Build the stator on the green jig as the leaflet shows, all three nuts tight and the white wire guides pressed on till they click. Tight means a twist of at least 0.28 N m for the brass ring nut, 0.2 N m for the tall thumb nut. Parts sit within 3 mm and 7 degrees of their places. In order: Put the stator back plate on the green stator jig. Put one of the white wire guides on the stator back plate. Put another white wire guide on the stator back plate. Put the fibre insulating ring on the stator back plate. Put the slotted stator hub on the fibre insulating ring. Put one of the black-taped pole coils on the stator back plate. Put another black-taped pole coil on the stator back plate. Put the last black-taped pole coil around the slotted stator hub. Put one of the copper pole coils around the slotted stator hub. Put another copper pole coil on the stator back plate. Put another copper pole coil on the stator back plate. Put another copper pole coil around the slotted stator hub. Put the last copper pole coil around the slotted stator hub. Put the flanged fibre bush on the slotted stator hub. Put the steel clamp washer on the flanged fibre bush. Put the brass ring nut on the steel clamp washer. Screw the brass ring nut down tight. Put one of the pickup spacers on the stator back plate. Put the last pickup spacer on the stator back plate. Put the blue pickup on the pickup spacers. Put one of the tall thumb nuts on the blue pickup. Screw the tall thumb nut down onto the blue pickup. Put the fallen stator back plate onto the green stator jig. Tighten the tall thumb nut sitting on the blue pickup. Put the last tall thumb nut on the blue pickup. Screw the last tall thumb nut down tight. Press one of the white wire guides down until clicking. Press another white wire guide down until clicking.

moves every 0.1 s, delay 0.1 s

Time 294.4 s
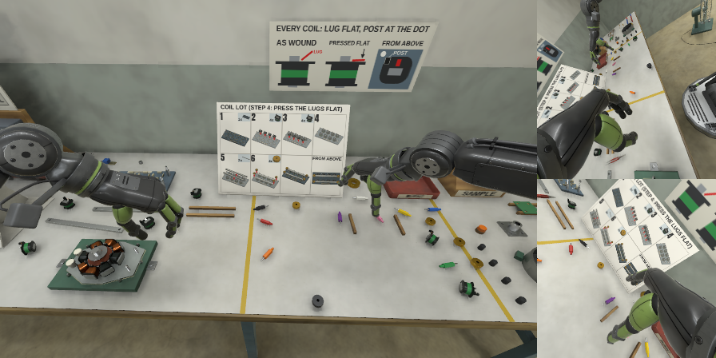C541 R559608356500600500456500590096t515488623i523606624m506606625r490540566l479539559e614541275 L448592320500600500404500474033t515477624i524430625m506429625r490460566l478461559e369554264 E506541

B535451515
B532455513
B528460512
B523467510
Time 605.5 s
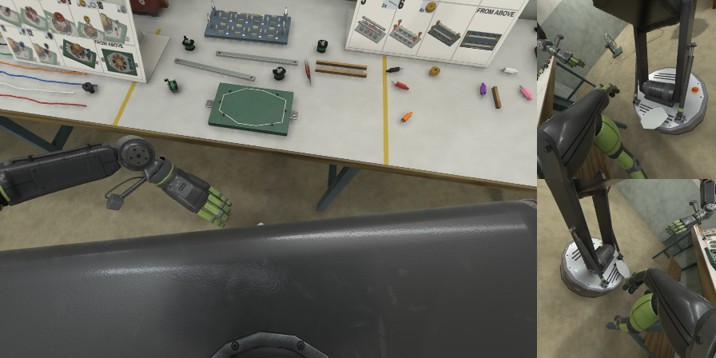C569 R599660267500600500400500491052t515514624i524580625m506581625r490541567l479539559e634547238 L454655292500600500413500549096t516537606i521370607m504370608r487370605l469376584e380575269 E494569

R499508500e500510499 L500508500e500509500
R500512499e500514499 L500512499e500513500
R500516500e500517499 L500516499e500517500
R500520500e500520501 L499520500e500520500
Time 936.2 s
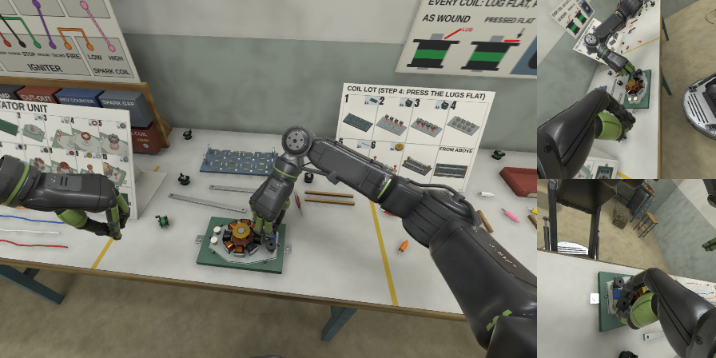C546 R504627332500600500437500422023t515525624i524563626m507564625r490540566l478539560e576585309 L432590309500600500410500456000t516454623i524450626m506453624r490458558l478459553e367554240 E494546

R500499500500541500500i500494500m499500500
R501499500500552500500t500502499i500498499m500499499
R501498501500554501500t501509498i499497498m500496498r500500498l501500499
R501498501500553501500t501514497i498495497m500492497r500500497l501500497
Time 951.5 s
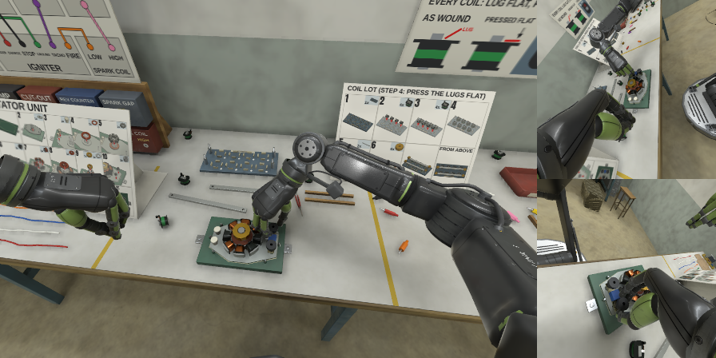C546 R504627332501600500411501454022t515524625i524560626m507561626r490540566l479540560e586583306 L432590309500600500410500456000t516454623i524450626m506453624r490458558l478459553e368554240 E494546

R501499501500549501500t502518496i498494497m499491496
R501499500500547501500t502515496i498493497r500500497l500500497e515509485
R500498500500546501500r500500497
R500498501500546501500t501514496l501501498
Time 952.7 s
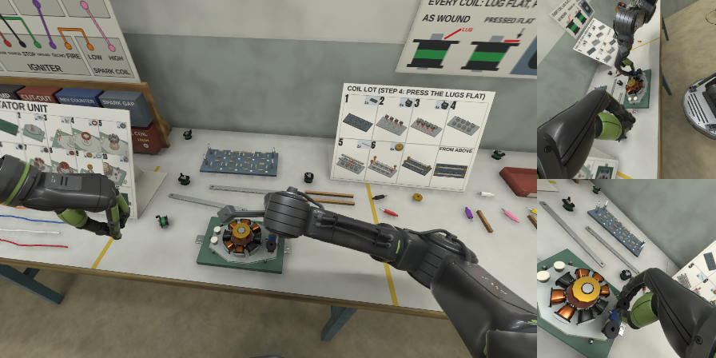C546 R504627333500600500500500600018t514528624i523560625m506562626r490541558l479541552e578601298 L432590309500600500410500456000t516454623i524450626m506453624r490458558l478459553e368554240 E494546

hold
hold
Rt501515496r500501499
hold
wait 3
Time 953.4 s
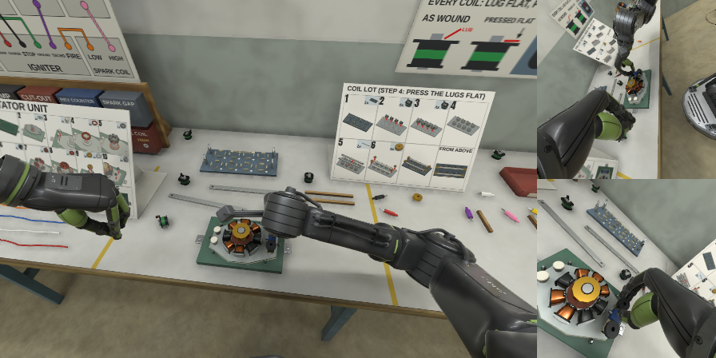C546 R504627333500600500500500600018t514528624i524560625m506562626r490542556l478542551e577601298 L432590309500600500410500456000t516454623i524450626m506453624r490458558l478459553e368554240 E494546

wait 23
Ri500494498m500491496
hold
hold
hold
hold
hold
hold
hold
hold
hold
hold
hold
hold
hold
Rt503515496i498495499
hold
hold
hold
hold
hold
R500498499500498500500t501510498i500496499m500494498
R500497499500493500500t500502500i500499500m500498500
R500497499500475500500t500498500i500502500m500501500
R500498499500457500500t500497500i499504500m500503500e539481497
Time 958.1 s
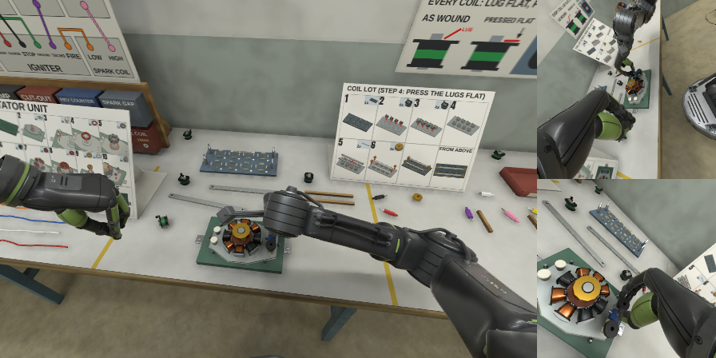C546 R504627333500600500495500600019t514527624i524560626m506562626r490542556l478542551e578600298 L432590309500600500410500456000t516454623i524450626m506453624r490458558l478459553e367554240 E494546

R501498499501449500500t500494499i500509500m500508499r500500501l500500501
R502498499501448501500t500494500i500508500m500508499r500500503
R502498499500450501500t500499500m500505500r500499503l501498505
R501498499500453501500t500502500m500501500r500498507l500499503e514474507
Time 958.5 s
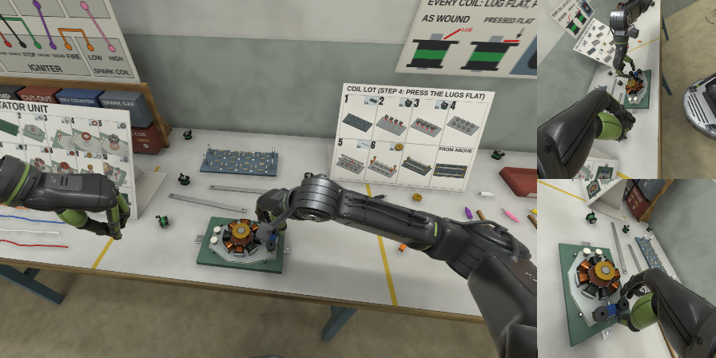C546 R503627333501600500430501572033t515521624i524568626m506570625r490542557l478542552e594591297 L432590309500600500410500456000t516454623i524450626m506453624r490458558l478459553e367554240 E494546

R501499499500455501500i500501500l500499502
R502499500500456500500r500500503l500500502
R501499500500455500500r500500502
R501499499500451500500r500500502
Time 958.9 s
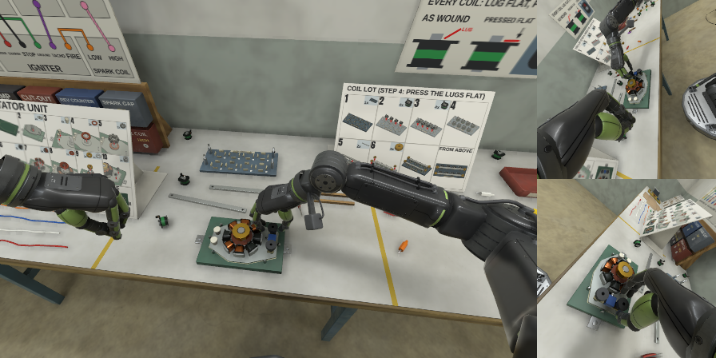C546 R504627332501600500401501510033t515523624i524570626m506571625r490540564l478540556e596582301 L432590309500600500410500456000t516454623i524450626m506453624r490458558l478459553e367554240 E494546

R501499498500448500500l500500502
R502499498500447500500
R502500498500455500500t500504500i500494500m500495500l501499502
R501500499500476500500
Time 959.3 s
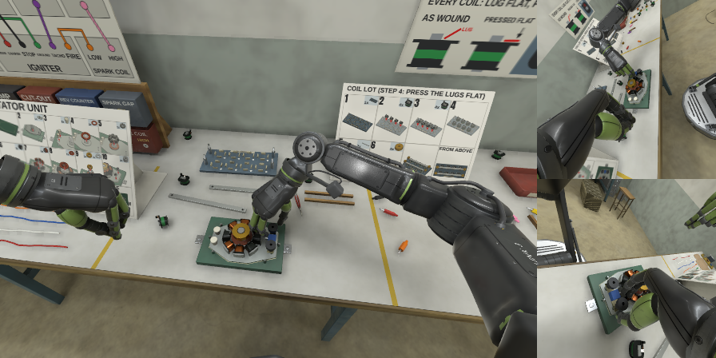C546 R504627332500600500422500437033t515523624i524570626m506571625r490540566l478540558e582581308 L432590309500600500410500456000t516454623i524450626m506453624r490458558l478459553e367554240 E494546

R502501499t500504500i500494500m500495500
Rt500499500i500494500m500495500
R501500499501510500500i500494500m500495500
R500499500500531500500i500494500m500494500
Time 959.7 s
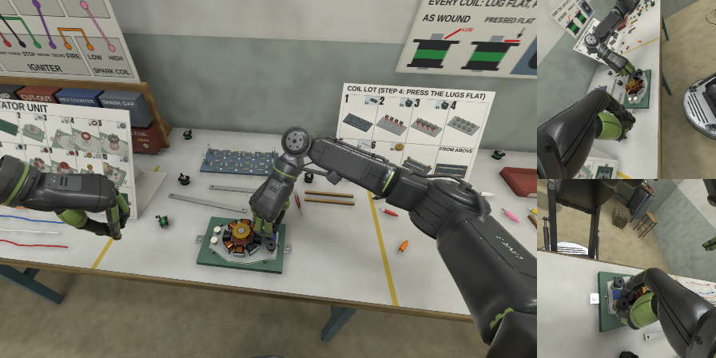C546 R504627332500600500437500422023t515525624i524563626m506564626r490540566l479539559e577580310 L432590308500600500410500456000t516454623i524450626m506453624r490458558l478459553e367554240 E494546

R501499501500547500500i500499500m500494500e537504483
R501499501500551501500t501503500i499497499m500498499
R501499501500550501500t501509499i499494498m500496498r500500499l500500499
R501499500500547501500t501515497i499491497m499493496r500500497l500500497
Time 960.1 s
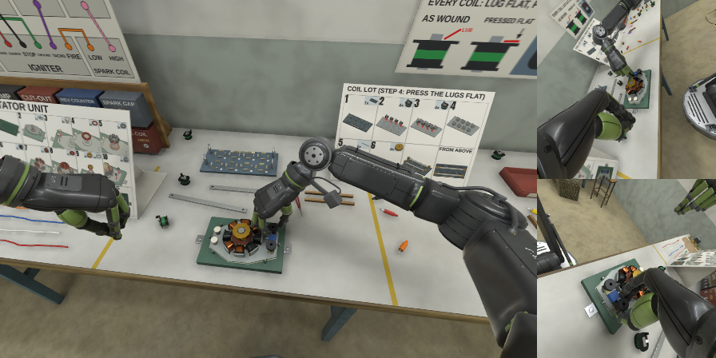C546 R504627332501600500404501472021t515524624i524560626m507561626r490540566l479539559e590582304 L432590309500600500410500456000t516454623i524450626m506453624r490458558l478459553e367554240 E494546

R501499500500546501500t501516496i498490497m499491496e516508486
R501499500500545501500t501517496i498489497m499489496r500500497l501500497
R501499500500544501500t502516496r500500497
R501499500500546500500r500500497l501501498
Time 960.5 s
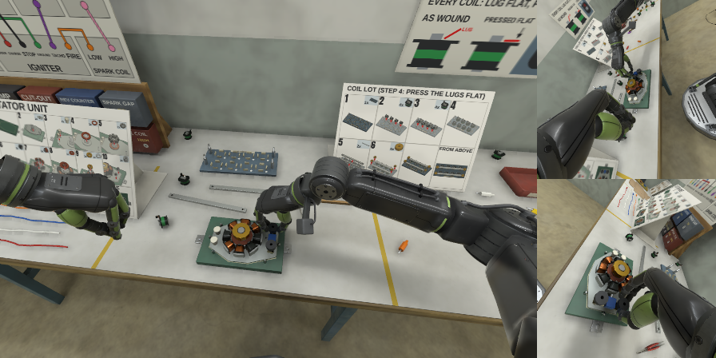C546 R504627332500600499409501541018t514527624i524558626m506561626r490540563l479539556e597585298 L432590309500600500410500456000t516454623i524450626m506453624r490458558l478459553e367554240 E494546

R501500500500550500500r500500497l500500498
R502500500500553500500
R502500500499554500500r500501497l500500498
R501499499499543500500t501509498i498495498m500494498r500500499l500501499
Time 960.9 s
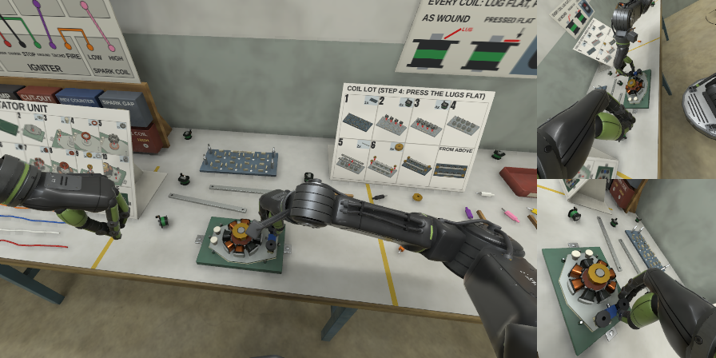C546 R504627333500600500461500592017t514527624i525557626m506561626r491540559l479539554e588594298 L432590309500600500410500456000t516454623i524450626m506453624r490458558l478459553e367554240 E494546

Rt500501500i500499500m500499500r500500501l500500501
R500498498500493499500t500498500i500502500m500502500
R500498498500467499500t501496500i500504500m500504500e528484500
R501499498500452499500t501492499i501513499m500511499r500500502l500500501
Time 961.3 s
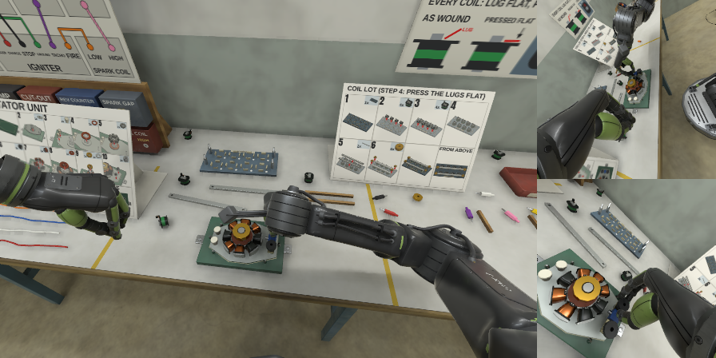C546 R504627333500600500492500600020t514525625i525558626m506562627r491540559l479540554e581598299 L432590309500600500410500456000t516454623i524450626m506453624r490458558l478459553e368554240 E494546

R502499499501447499500t501494500i499512500m500509499r500500503l500500502
R501498499501448500500t500501500i499508500m500505499r500500504l501499503
R500498499500452501500t500504500m500500499r499501503e520472504
R500498499500455501500t500504500r499500502l500500502
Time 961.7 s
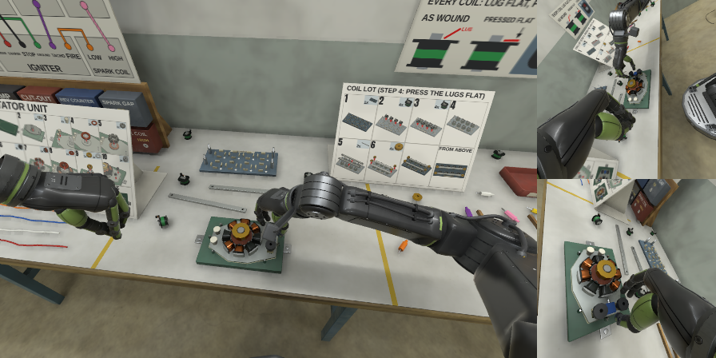C546 R504627333502600500426501567037t515519624i524571626m506572626r491540563l479539556e595588298 L432590309500600500410500456000t516454623i524450626m506453624r490458558l478459553e367554240 E494546

R501498500500456501500i500499499r500500502l500500502
R502499500500455501500r500500502
R501499499500454500500l500500501
R501499498500452500500
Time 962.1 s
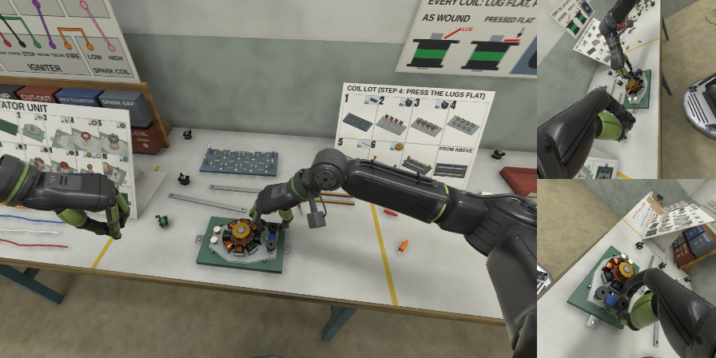C546 R504627333501600500400501505032t515523624i524570625m506571625r490540565l479539559e596580302 L432590309500600500410500456000t516454623i524450626m506453624r490458558l478459553e367554240 E494546

R501499499500449500500
R501500499500447500500
R501499498500459500500t500505500i500496500m500496500
R501500499500480500500
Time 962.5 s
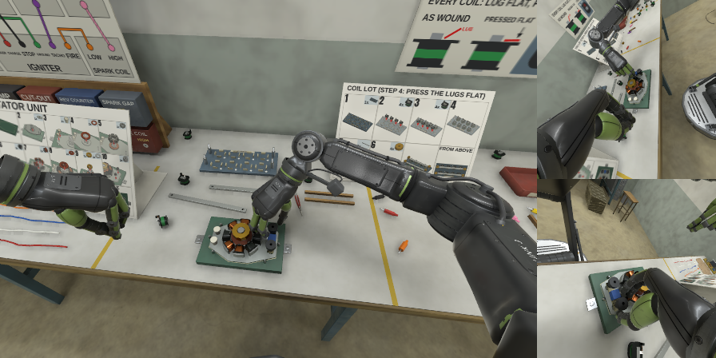C546 R504627332500600500425500434032t515523624i524570625m506571625r490540566l479539559e582579309 L432590309500600500410500456000t516454623i524450626m506453624r490458558l478459553e367554240 E494546

R502501499501496499500t500505500i500496500m500496500
R502500499501502499500t500499499i500496500m501496500
R501500499500514500500t500499499i500496500m501496500
R500500500500535500500t500499500i500496500m500496500
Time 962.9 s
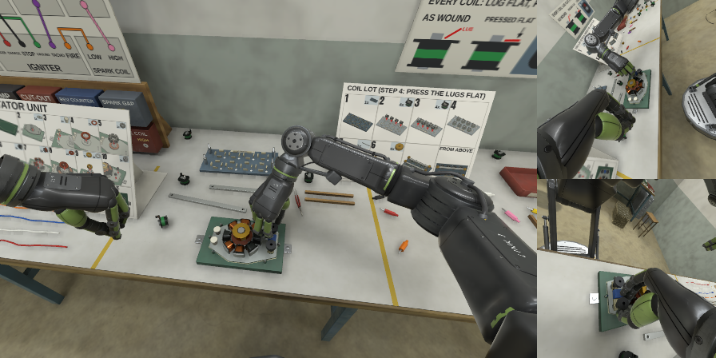C546 R504627332500600500436500423024t515526624i524565625m506566625r490540566l479539559e578579311 L432590308500600500410500456000t516454623i524450626m506453624r490458558l478459553e367553240 E494546

R501499500500548500500t500499500i500496500m500495500e538502483
R501498500500551501500i500501500m500495500
R501498500500550502500t501503500i499500500m500499500
R501499500500546502500t501509499i499497499m499497498r500500499l500501499
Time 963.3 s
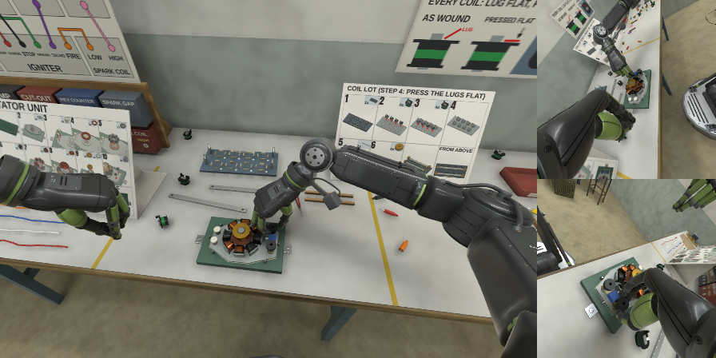C546 R504627332501600500403501476022t515524624i524562625m507562626r490540566l479539559e591580304 L432590309500600500410500456000t516454623i524450626m506453624r490458558l478459553e367554240 E494546

R501499500500544501500t501514497i499493498m499494497r500500497l501500497e513509487
R500499500500543501500t501515496i499493498m499492496l501501497
R500499500500544501500t502515496i499492498m500491497r500500497
R500499500500547500500m500492497r500500497l500500498
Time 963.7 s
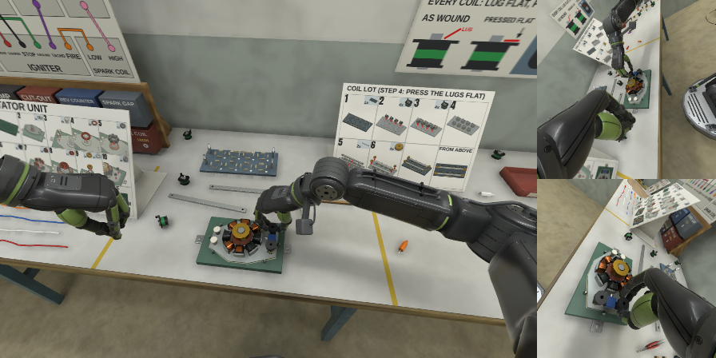C546 R504627333500600500409500542018t514528624i524560625m506561625r490540563l479539557e598583299 L432590309500600500410500456000t516454623i524450626m506453624r490458558l478459553e367554240 E494546

R500499500500550500500l500500498
R500499500500552500500t503515496r500500497l500500498
R500500500500554500500
R500499499500542500500t504515496r500501497l500501498e461516507
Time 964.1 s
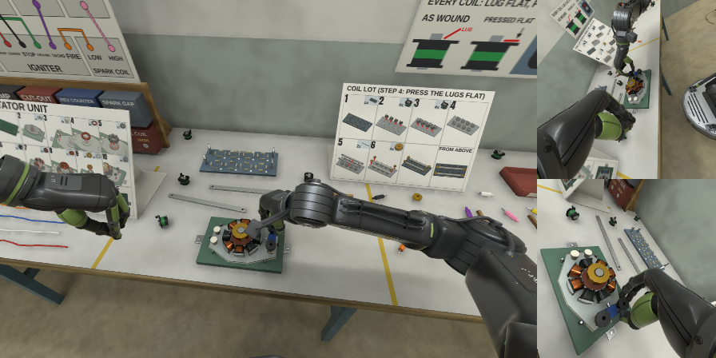C546 R504627333500600500463500593018t513527624i524559625m506561625r490540560l479540554e589593299 L432590309500600500410500456000t516454623i524450626m506453624r490458558l478459553e367554240 E494546

R500499499500520499500
R500499499500505499500
Rr500501498l500501499
hold
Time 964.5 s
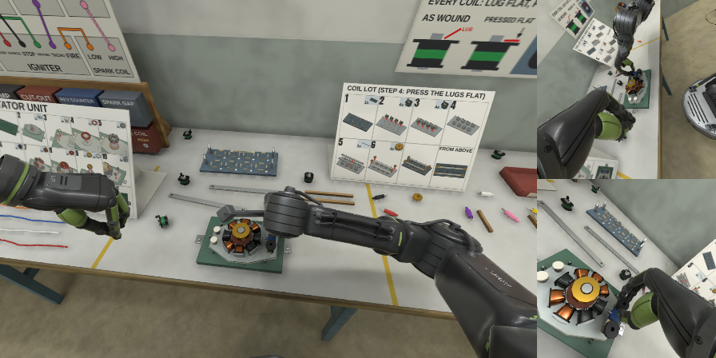C546 R504627333500600500501500600018t513527624i524559625m506561625r490541558l478541552e579597301 L432590309500600500410500456000t516454623i524450626m506453624r490458558l478459553e368554240 E494546

hold
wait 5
Rt505516496m500493497r499501500
hold
hold
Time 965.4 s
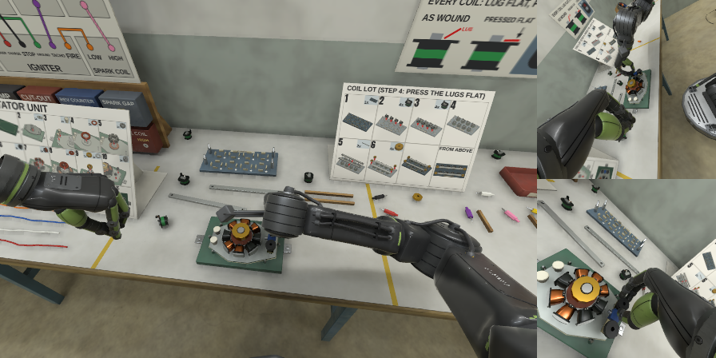C546 R504627333500600500500500600018t514527624i524559625m506561625r490542556l478542551e579597301 L432590309500600500410500456000t516454623i524450626m506453624r490458558l478459553e367554240 E494546

hold
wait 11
Rt505516496i498492498m500493498
hold
hold
